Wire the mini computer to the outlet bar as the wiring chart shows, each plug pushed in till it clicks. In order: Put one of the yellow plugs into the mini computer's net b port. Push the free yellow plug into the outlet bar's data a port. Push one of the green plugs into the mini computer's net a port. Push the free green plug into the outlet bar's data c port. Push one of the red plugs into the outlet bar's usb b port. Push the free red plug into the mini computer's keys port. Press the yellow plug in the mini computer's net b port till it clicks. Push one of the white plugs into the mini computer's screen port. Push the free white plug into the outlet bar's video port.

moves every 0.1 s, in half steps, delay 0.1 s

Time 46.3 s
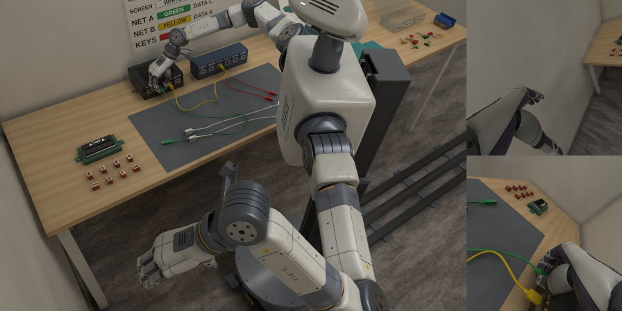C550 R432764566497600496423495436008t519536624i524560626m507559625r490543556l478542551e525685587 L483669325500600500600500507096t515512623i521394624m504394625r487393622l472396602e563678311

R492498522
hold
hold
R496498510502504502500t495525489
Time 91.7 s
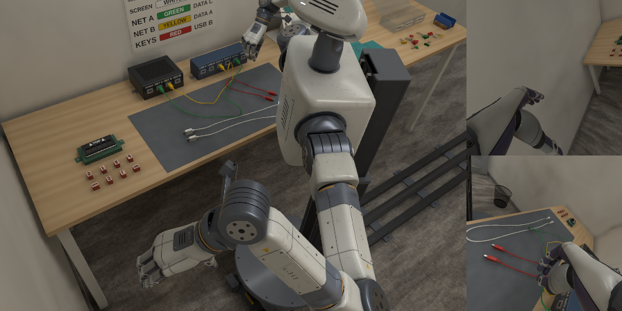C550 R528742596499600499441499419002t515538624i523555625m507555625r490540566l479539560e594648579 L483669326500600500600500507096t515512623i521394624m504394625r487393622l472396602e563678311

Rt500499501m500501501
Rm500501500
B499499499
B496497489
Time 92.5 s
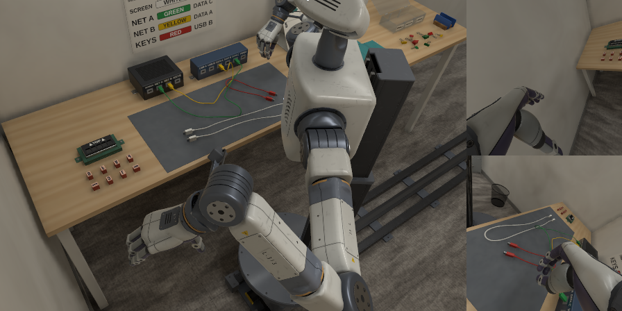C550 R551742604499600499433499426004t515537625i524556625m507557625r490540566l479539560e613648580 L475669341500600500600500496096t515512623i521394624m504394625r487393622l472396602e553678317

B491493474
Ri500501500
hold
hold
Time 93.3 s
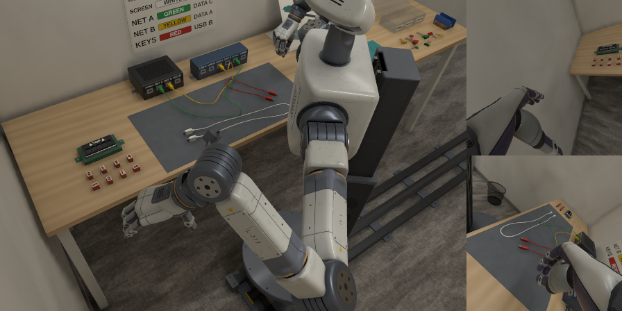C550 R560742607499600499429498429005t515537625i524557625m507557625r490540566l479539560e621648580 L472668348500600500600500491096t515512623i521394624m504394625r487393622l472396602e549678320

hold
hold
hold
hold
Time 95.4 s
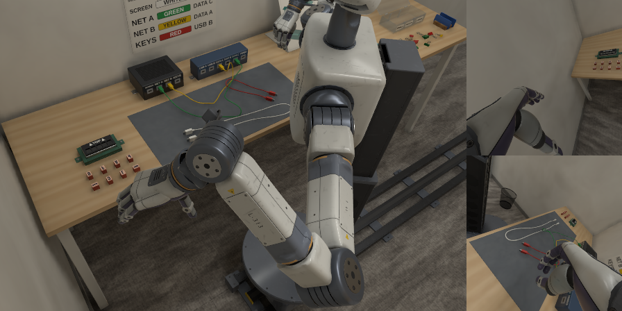C550 R559733606500600500447500415010t515534625i524560625m507559625r490540566l479539560e615638586 L472656347500600500600500491096t515512623i521394624m504394625r487393622l472396602e549665320

R494526486500436500500e457522531
R492524480500436500500e460518527
R490520478500436498500e458514525
R490518478500438498500e462512521
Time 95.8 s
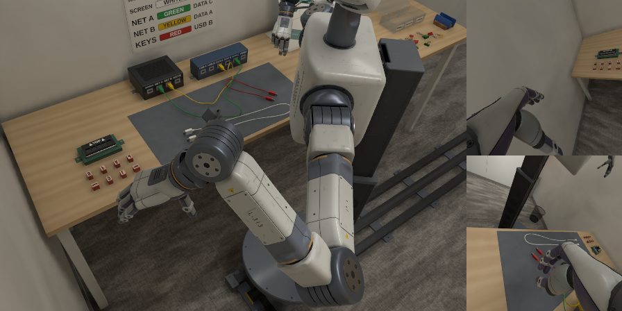C550 R558739603499600500491500400010t515534625i524560625m507559625r490540566l479539560e607642591 L472656347500600500600500491096t515512623i521394624m504394625r487393622l472396602e549665320

R488516474500436500500e462510519
R488514474500436500500e468508515
R491512472500436500500e466512515
R488512474500436500500e470514513
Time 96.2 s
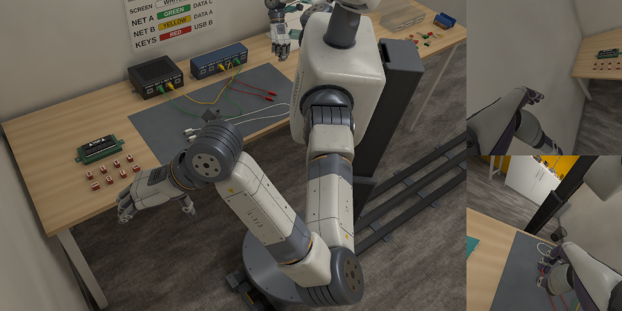C550 R556742597500600500537500407010t515534625i524560625m507559625r490540566l479539560e599644595 L472656347500600500600500491096t515512623i521394624m504394625r487393622l472396602e549665320

R488512474500436498500
R489512472500436498500
R489512472500438500500
R489512472500436500500
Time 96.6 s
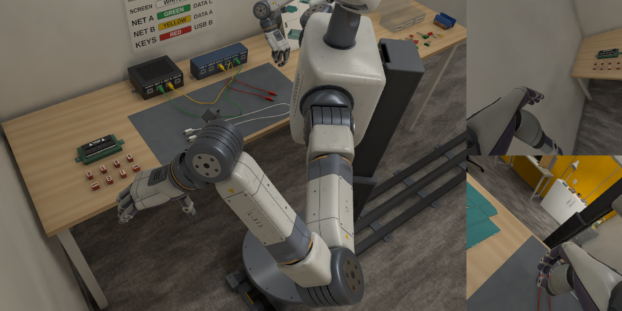C550 R553745592500600500576500435010t515534625i524560625m507559625r490540566l479539560e593647598 L472656347500600500600500491096t515512623i521394624m504394625r487393622l472396602e549665320

R488512474500438500500
R490512474500436500500
R490514474500436500500
R490516474502436500500
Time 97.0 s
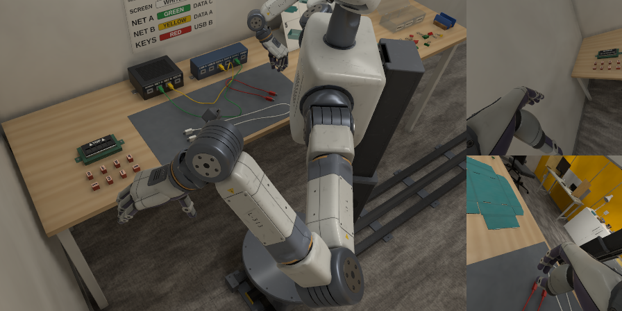C550 R551747586500600500597500476010t515534625i524560625m507559625r490540566l479539560e586650600 L472656347500600500600500491096t515512623i521394624m504394625r487393622l472396602e549665320

R488518476502438500500
R490518476500438500500
R492520478500438500500
R492524482500436500500
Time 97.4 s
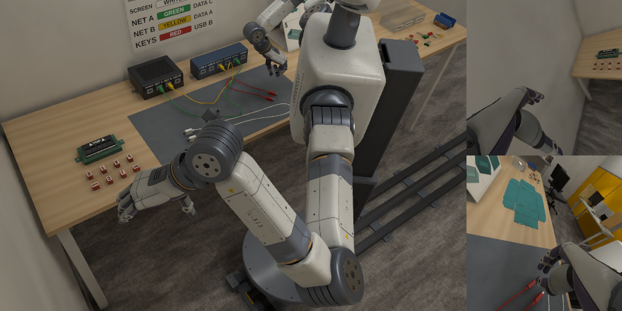C550 R549751581500600500597500523010t515534625i524560625m507559625r490540566l479539560e580654601 L472656347500600500600500491096t515512623i521394624m504394625r487393622l472396602e549665320

R494526486500436500500
R494528488500438500500
R496530490500436500500
R498530494502438500500
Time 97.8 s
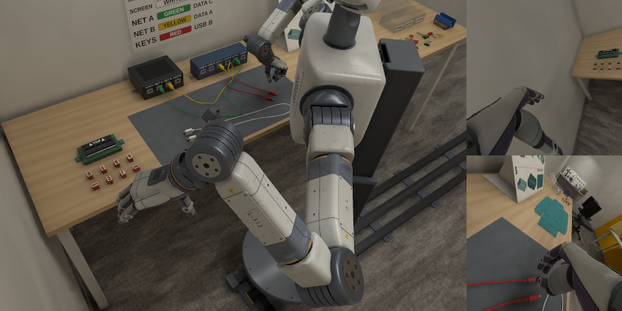C550 R548758578500600500572500569010t515534625i524560625m507559625r490540566l479539560e575659601 L472656347500600500600500491096t515512623i521394624m504394625r487393622l472396602e549665320

R500528496502444500500
R500524498500450500500
R500518500500468500500
R500512500500486500500
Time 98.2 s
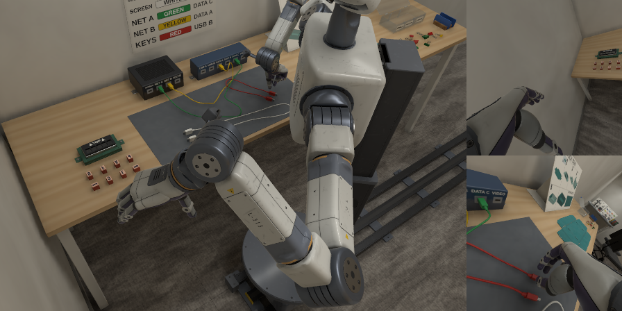C550 R547763577500600500546500589010t515534625i524560625m507559625r490540566l479539560e573661601 L472656347500600500600500491096t515512623i521394624m504394625r487393622l472396602e549665320

R500506500
hold
hold
R494506478508498496500
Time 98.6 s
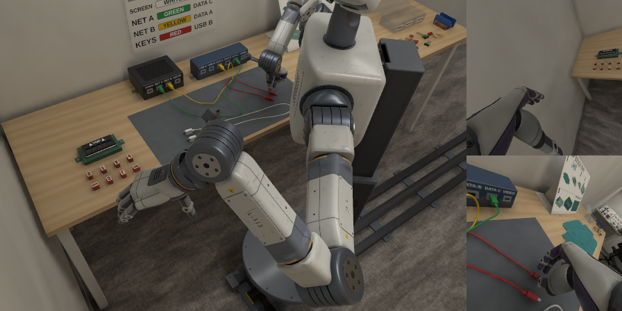C550 R547764577500600500543500590010t515534625i524560625m507559625r490540566l479539560e573662601 L472656347500600500600500491096t515512623i521394624m504394625r487393622l472396602e549665320

R489512458516494492500e434564493
R489518462520494492500
R488520480520498492500
R498520492512500494500
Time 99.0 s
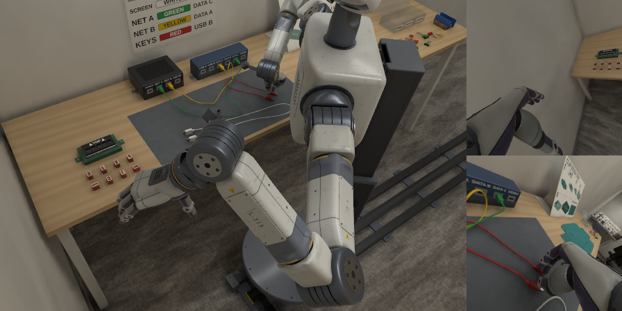C550 R546767571504599511540488591010t515534625i524560625m507560625r490540566l479539560e560675599 L472656347500600500600500491096t515512623i521394624m504394625r487393622l472396602e549665320

R500514496502500498500
R500512496486500506500
R498516492472500511500t499497500
R496518492466500515500t499494501
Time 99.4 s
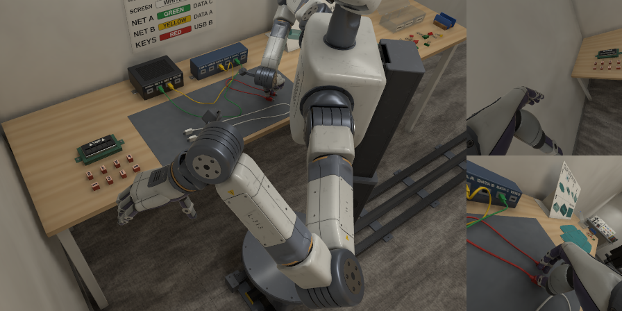C550 R545768569503600508540491591005t516540623i524560625m507560625r490540566l479539560e562673600 L472657347500600500600500491096t515512623i521394624m504394625r487393622l472396602e549666320

R494520490466500513500t498490502
R494522490t498487504
R494518490498500500500t499493502
R494510490512500494500
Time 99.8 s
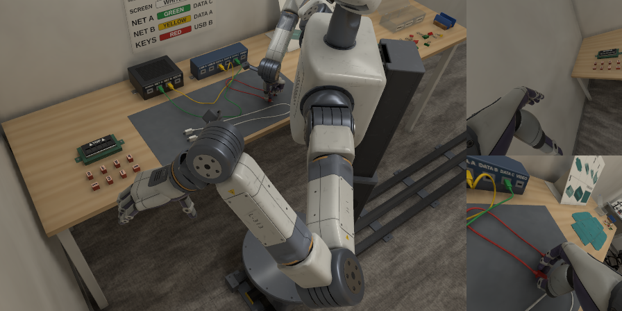C550 R544772567496600491540510591015t514530625i524560625m507560625r490540566l479539560e565670600 L472656347500600500600500491096t515512623i521394624m504394625r487393622l472396602e549666320

R496504490516500492500
R496504492512500496500t501509499i500495500m500495500
R498504496504500498500t501510499
Rt501508498i499498499m500498499
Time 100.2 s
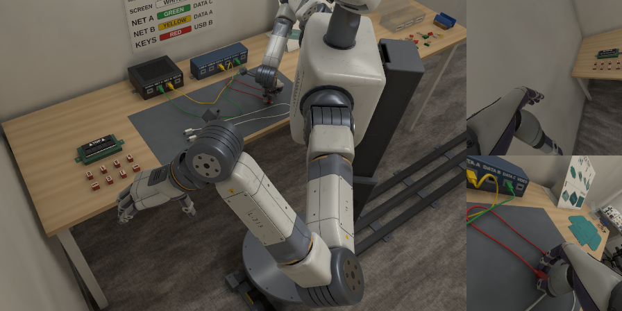C550 R543772565499600500540500592013t514531625i524559626m507559626r490540566l479539560e561675599 L472656347500600500600500491096t515512623i521394624m504394625r487393622l472396602e549665320

R500504502t502517494i498493497m499494496r500501498l500500498
Rt503526490i497488495m499489494r500500497l501500497
Rt504530488i498487495m499488494r500500497
Ri498487495m499488494r500500497l501501497
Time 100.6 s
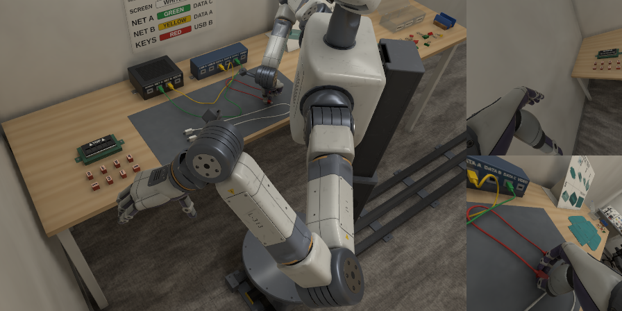C550 R543772565500600500540500592011t514532625i523558625m507558625r490540564l479539557e560675599 L472656347500600500600500491096t515512623i521394624m504394625r487393622l472396602e549666320

R502500504r500500497
R502492504500504500500r500500497l500500498
R500480502500516500500r500500497l500500498
R498468502500536500500
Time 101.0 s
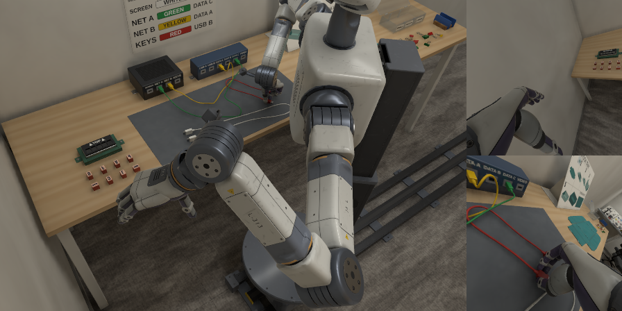C550 R543771565500600500542500591010t514533625i524558625m506558625r490540560l479540555e561674599 L472656348500600500600500491096t515512623i521394624m504394625r487393622l472396602e549665320

R496460500500552500500m499487494r500501497l500501498
R490454502500562500500
R484452504500566500500
R478454508500568500500r499501499l500501499
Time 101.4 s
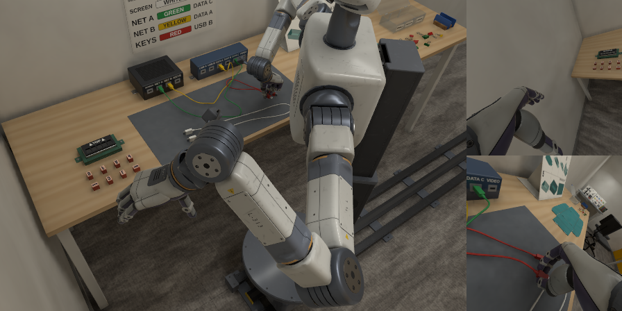C550 R542762566499600500574500568010t514533625i524558625m507558625r490541557l479541552e564669601 L472656347500600500600500491096t515512623i521394624m504394625r487393622l472396602e549665320

R472460509500568498500
R466466511500566498500
R460472511500566500500r500501499l500501499
R456478513500568500500
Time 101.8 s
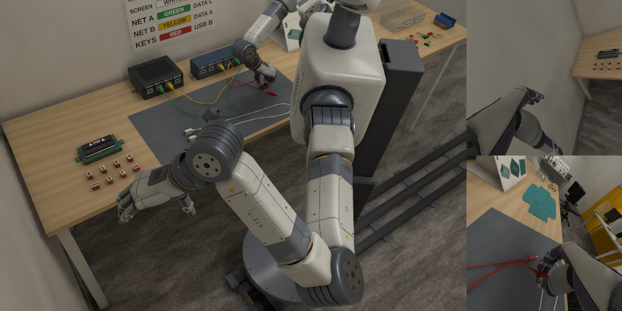C550 R536754568500600501597500525010t514533625i524558625m507558625r490542557l478541552e565665601 L472656347500600500600500491096t515512623i521394624m504394625r487393622l472396602e549665320

R454484515498568500500
R454488515498566502500
R452490515500566502500
R450492515500568500500
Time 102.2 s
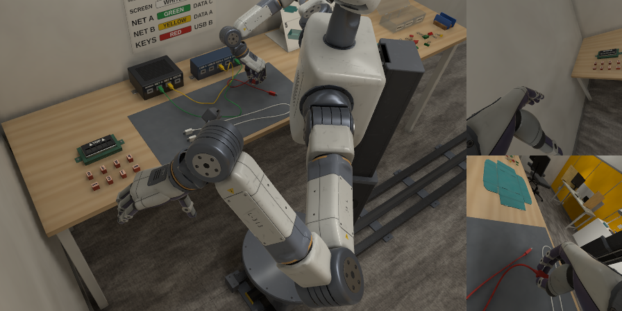C550 R526751571500600500597500475010t514533625i524558625m507558625r490542556l478542551e565664601 L472656347500600500600500491096t515512623i521394624m504394625r487393622l472396602e549665320

R450496515500568500500
R452496515500566502500
R454498515500566502500
R452498515500566500500
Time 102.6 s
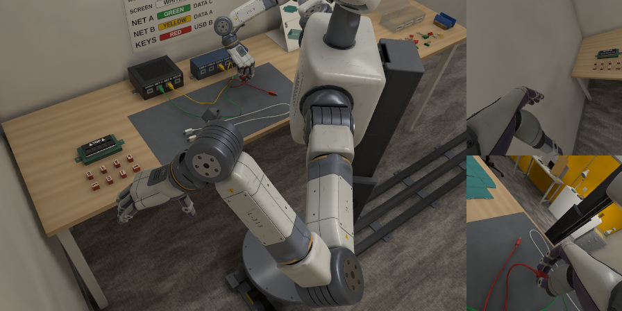C550 R515749574500600500573500432010t514533625i524558625m507558625r490542556l478542551e564664601 L472656347500600500600500491096t515512623i521394624m504394625r487393622l472396602e549665320

R452500515500568500500
R452500515500566502500
R452500517500568502500
R452502517500568502500
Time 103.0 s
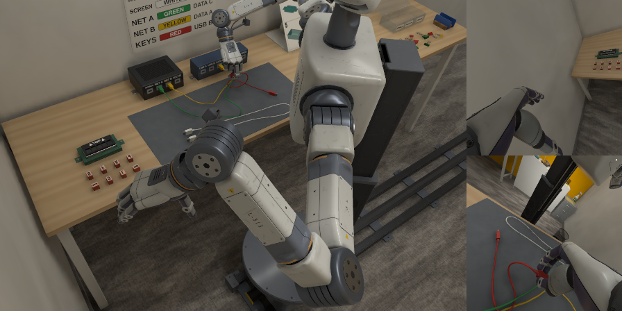C550 R505749577500600500531500405010t514533625i524558625m507558625r490542556l478542551e565664601 L472656347500600500600500491096t515512623i521394624m504394625r487393622l472396602e549665320

R454504517500568500500
R454506517500568500500
R454508519500566502500
R454510519502566502500
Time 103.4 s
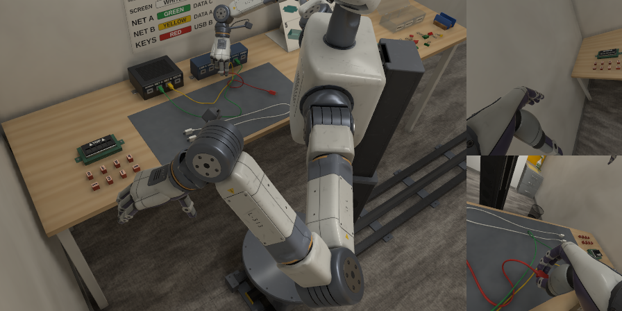C550 R495750581501600500482500402010t514533625i524558625m507558625r490542556l478542551e566664601 L472656347500600500600500491096t515512623i521394624m504394625r487393622l472396602e549665320

R456512521502568502500
R460516521500566502500
R464520521500564502500
R472524521500558502500
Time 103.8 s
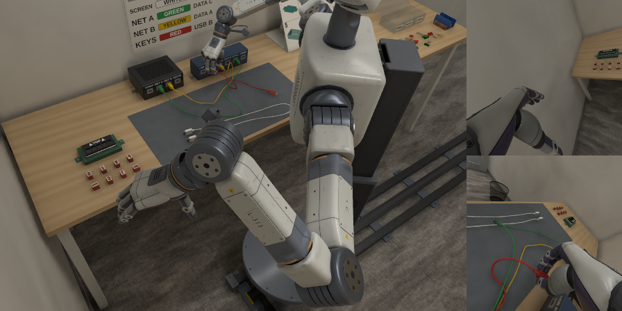C550 R485753586500600500437500422010t514533625i524558625m507558625r490542556l478542551e567663601 L472656347500600500600500491096t515512623i521394624m504394625r487393622l472396602e549665320

R480524518502544502500
R488520512502526500500
R494512506500510500500e494500500
Re496498500
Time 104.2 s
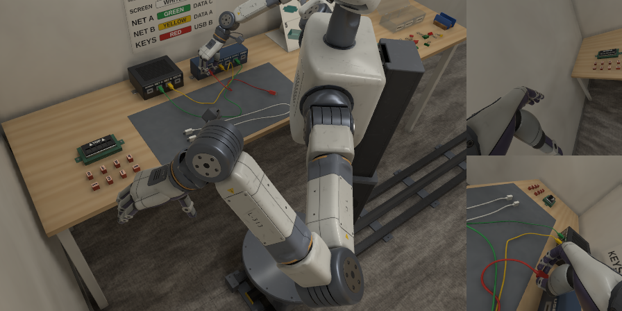C550 R481758589500600500418500443010t514533625i524558625m507558625r490542556l478542551e566664601 L472656347500600500600500491096t515512623i521394624m504394625r487393622l472396602e549665320

hold
R500500500502500500500
R500500500
hold
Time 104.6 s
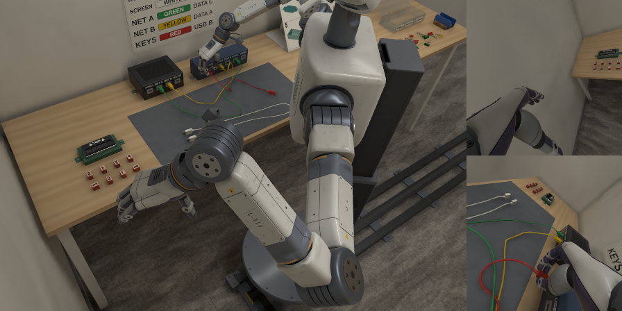C550 R481758590500600500418500443010t514533625i524558625m507558625r490542556l478542551e566664601 L472656347500600500600500491096t515512623i521394624m504394625r487393622l472396602e549665320

hold
hold
Rt506529488i497487495r500501500
hold
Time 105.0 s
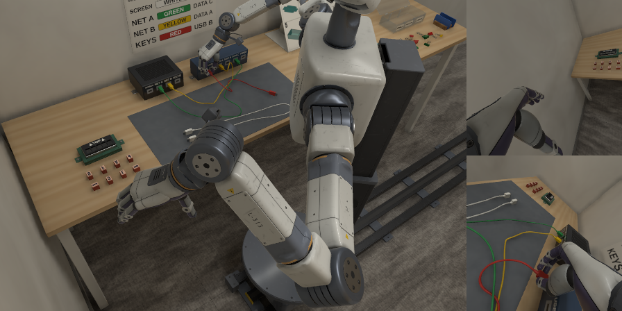C550 R481758589500600501418500443010t514533625i524558625m507558625r490542556l478542551e566664601 L472656347500600500600500491096t515512623i521394624m504394625r487393622l472396602e549665320

hold
hold
R518508518496500504500
R533516535492500508500
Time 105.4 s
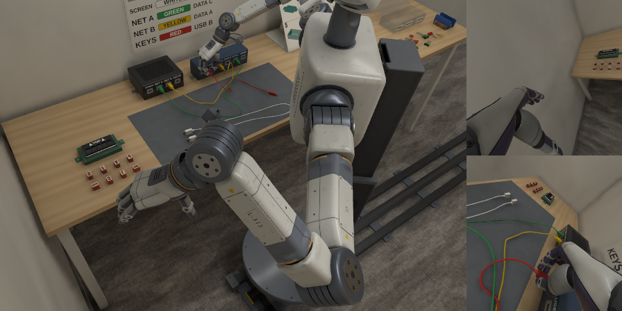C550 R481758589500600500418500443010t515533625i523559625m507558625r490543556l478542551e567664601 L472656347500600500600500491096t515512623i521394624m504394625r487393622l472396602e549665320

R531520541494500506500
R519522534
R508518524t503529488m499488494
R500510518
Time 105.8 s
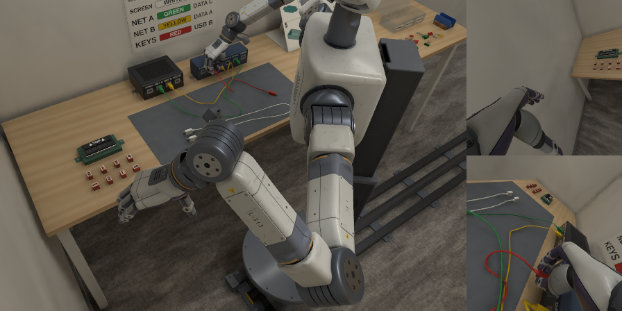C550 R487762597496600496418495443010t515533625i523559625m507558625r490543556l478542551e568664601 L472656348500600500600500491096t515512623i521394624m504394625r487393622l472396602e549665320

R498504512
R498502508
R496500506
R494500506
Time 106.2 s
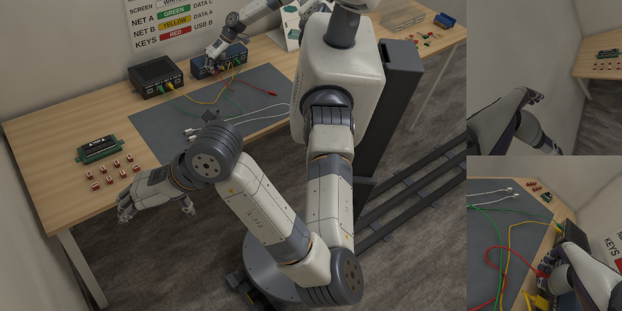C550 R487763599497600496418495443010t515533625i523559625m507558625r490543556l478542551e567665601 L472656347500600500600500491096t515512623i521394624m504394625r487393622l472396602e549665320

R496500506
R496500506
R496500508500498500500
R496500510
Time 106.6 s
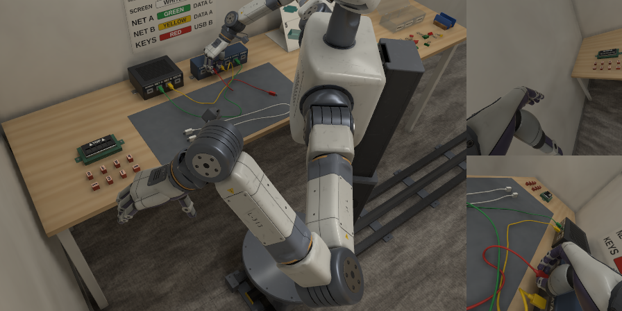C550 R486763600497600496418495443010t515533625i523559625m507558625r490543556l478542551e566666601 L472656347500600500600500491096t515512623i521394624m504394625r487393622l472396602e549665320

R498500510500498500500
hold
hold
R498500510
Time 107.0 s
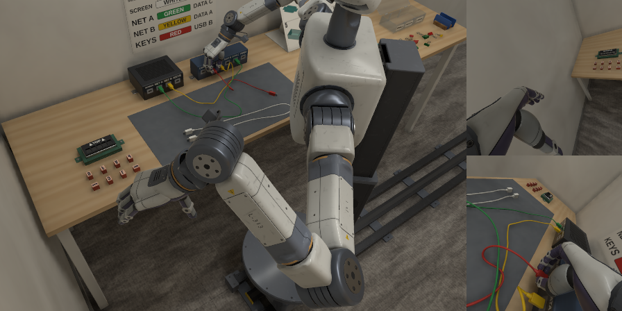C550 R485763601497600496419495441010t515533625i523559625m507558625r490543556l478542551e565667601 L472656347500600500600500491096t515512623i521394624m504394625r487393622l472396602e549665320

R496500512502498500500
R494500516
R494500518502498502500t501528489
R494500518
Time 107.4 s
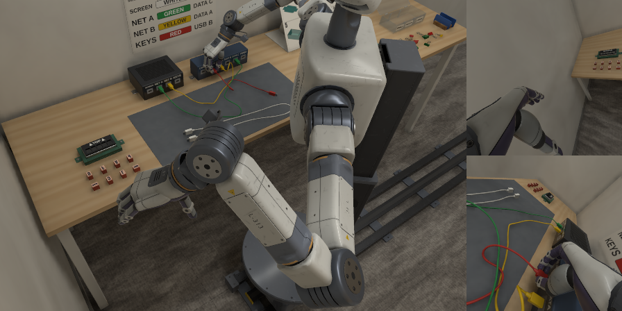C550 R485763602497600496420495440010t517534625i523559626m507559625r490543556l478542551e564667601 L472656347500600500600500491096t515512623i521394624m504394625r487393622l472396602e549665320

R494500516
R494500516502500500500
R494500516t497527489
hold
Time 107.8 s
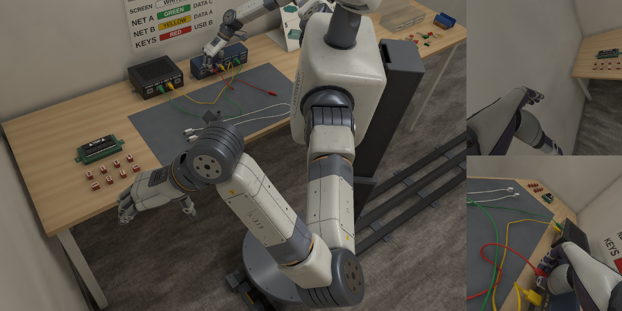C550 R485763603497600496421495439010t518534625i523559626m507559625r490543556l478542551e563668601 L472656347500600500600500491096t515512623i521394624m504394625r487393622l472396602e549665320

hold
hold
R498498506502504502500
R498498502502508502500
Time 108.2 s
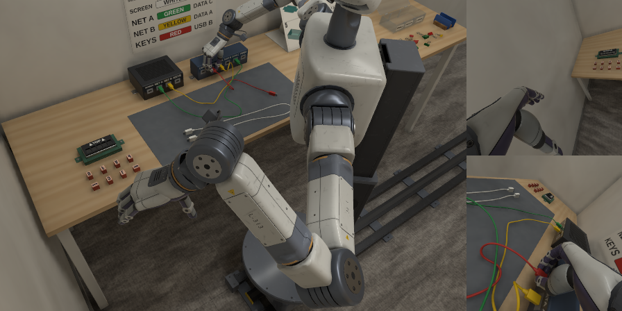C550 R484763603497600496421495439010t517534625i523559626m507559625r490543556l478542551e564668601 L472656347500600500600500491096t515512623i521394624m504394625r487393622l472396602e549665320

R498500498502510500500
R500500496500508500500
R500498496t498527489
R500498496500502500500
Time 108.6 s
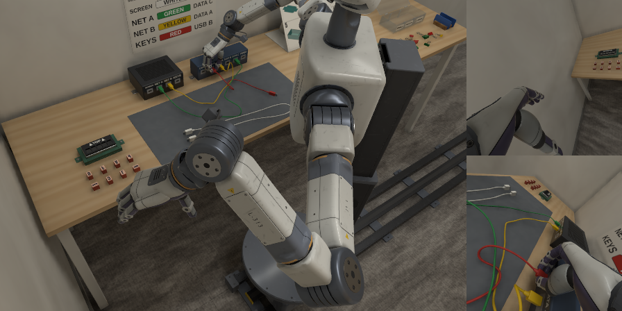C550 R485763602497600496418495444010t515534625i523559625m507559625r490543556l478542551e565667601 L472656348500600500600500491096t515512623i521394624m504394625r487393622l472396602e549665320

hold
hold
Rt499521492i499491496m499490495
Rt499507498i500497499m500496499
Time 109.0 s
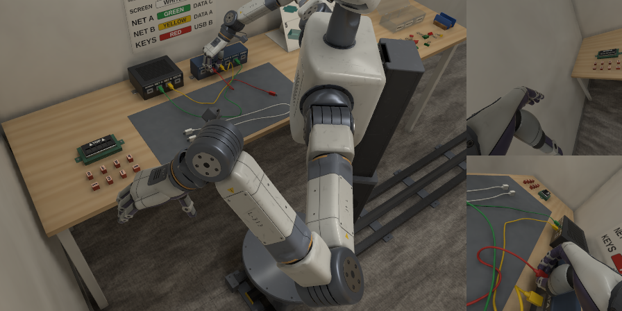C550 R485763602497600497417495444010t515533625i523558625m507559625r490543556l478542551e565667601 L472656348500600500600500491096t515512623i521394624m504394625r487393622l472396602e549665320

Rt500499500i500501500m500501500
Rt500497500i500504500m500503500
Rt500496500i500506500m500506500
Rt501495499i500507500m500507500r500498503l501498503
